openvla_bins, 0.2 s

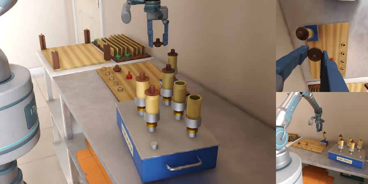R 62 -200 1272, 3 90 44, -100 3 1, 40. Base. Camera 572, -1 -90 -43

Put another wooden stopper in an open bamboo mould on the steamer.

134 139 84 128 135 131 86 128 128 128
